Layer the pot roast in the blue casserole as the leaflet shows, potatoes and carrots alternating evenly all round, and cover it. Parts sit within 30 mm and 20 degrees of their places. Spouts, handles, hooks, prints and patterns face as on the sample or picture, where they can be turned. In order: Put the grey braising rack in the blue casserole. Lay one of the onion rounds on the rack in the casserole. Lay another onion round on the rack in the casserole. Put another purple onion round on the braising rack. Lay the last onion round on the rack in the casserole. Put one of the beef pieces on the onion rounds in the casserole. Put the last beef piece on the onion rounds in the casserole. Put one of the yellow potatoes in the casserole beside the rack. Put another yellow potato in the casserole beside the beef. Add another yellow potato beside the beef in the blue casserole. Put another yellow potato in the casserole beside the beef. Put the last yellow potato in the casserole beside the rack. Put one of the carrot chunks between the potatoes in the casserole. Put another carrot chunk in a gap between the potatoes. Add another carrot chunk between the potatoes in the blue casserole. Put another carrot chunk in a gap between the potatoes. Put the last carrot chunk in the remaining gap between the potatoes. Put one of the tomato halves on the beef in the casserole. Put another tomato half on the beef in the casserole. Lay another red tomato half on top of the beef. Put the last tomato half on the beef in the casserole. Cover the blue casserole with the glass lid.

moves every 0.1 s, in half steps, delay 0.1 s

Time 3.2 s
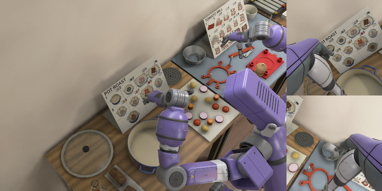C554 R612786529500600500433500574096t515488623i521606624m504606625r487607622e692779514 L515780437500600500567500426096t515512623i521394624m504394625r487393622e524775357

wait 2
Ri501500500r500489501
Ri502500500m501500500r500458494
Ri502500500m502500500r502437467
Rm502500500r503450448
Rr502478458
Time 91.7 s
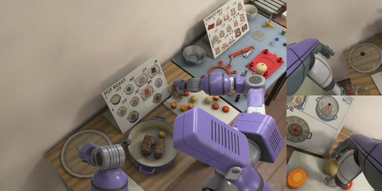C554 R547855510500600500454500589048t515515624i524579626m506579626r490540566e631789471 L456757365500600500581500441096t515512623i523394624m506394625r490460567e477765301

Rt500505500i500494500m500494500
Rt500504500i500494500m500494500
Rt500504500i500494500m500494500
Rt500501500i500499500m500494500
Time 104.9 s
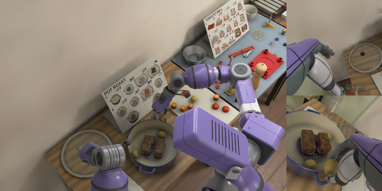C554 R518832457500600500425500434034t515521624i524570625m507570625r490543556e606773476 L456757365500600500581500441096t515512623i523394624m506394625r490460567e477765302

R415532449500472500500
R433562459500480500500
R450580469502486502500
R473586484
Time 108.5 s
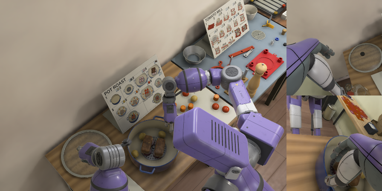C554 R533835448499600499505499400045t515516624i524577626m507577626r490540566e600777476 L456757365500600500581500441096t515512623i523394624m506394625r490460567e477765302

R559502509500464498500
R559502509500464500500
R562500507500462500500
R566500508500462498500
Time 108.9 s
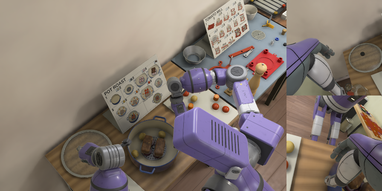C554 R546835450499600500532500405045t515516624i524577626m507577626r490540566e606777476 L456757365500600500581500441096t515512623i523394624m506394625r490460567e477765302

R566502508500462498500
R568502509500462498500e539494498
R570502509500462500500e544490497
R572504509500464500500
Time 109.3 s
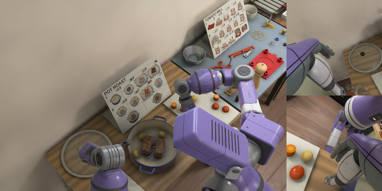C554 R561835451500600500558500418045t515516624i524577626m507577626r490540566e614777476 L456757365500600500581500441096t515512623i523394624m506394625r490460567e477765301

R574506510500464498500
R566506508500470498500
R550508505500480498500
R528506502500490498500
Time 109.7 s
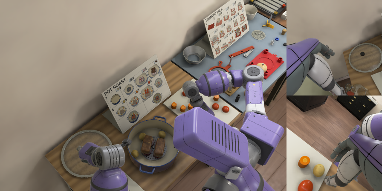C554 R576836453499600500577500436045t515516624i524577626m507577626r490540566e625776475 L456757365500600500581500441096t515512623i523394624m506394625r490460567e477765301

hold
R500500500500500500500
hold
R500504502t500498500i500502500m500503500
R500524502t500497500i500504500m500504500
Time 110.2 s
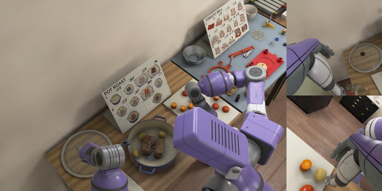C554 R580837454500600500579500439045t515516624i524577626m507577626r490540566e628776474 L456757365500600500581500441096t515512623i523394624m506394625r490460567e477765301

R498548502t500497500
R498564502
R500568500
R500556500
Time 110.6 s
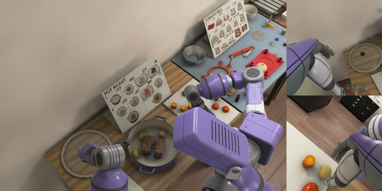C554 R579846454500600500579500439052t515514625i524580626m507581626r490540566e626779474 L456757365500600500581500441096t515512623i523394624m506394625r490460567e477765301

R500536500
R500516500
R500506500
Re498492502
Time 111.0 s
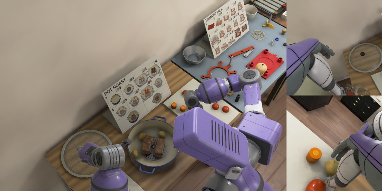C554 R579855454500600500579500439052t515514625i524581626m507581626r490540566e624782474 L456757365500600500581500441096t515512623i523394624m506394625r490460567e477765301

hold
hold
Rt500504500i499497500m500497500
Rt500506500i499495500m500494500
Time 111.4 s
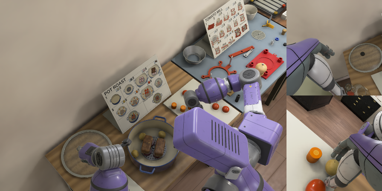C554 R579855454500600500579500439052t515514625i524581626m507581626r490540566e624781474 L456757365500600500581500441096t515512623i523394624m506394625r490460567e477765301

Ri500495500
Rt500505500i500495500m500494500
Rt500504500i500495500m500494500
Rt500504500i500494500m500494500
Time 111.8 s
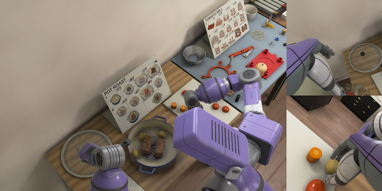C554 R579855454500600500579500439039t515520625i524574626m507573626r490540566e624781474 L456757365500600500581500441096t515512623i523394624m506394625r490460567e477765301

Rt500499500i500494500m500499500
Ri500494500
Rt500505499i500499500m500497499
Rt501511498i500498499m500494498r500500498
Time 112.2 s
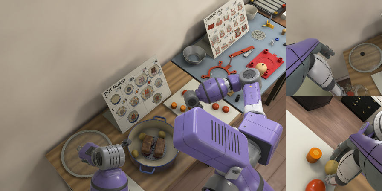C554 R579855454500600500579500439037t515518625i524569626m507572626r490540566e624781474 L456757365500600500581500441096t515512623i523394624m506394625r490460567e477765301

R500496500t501508499i500500499m500496499r500500497
R498476498500502500500i499498499r500500497
R495454497t500507499r500500497
R491448494500504500500r500500497
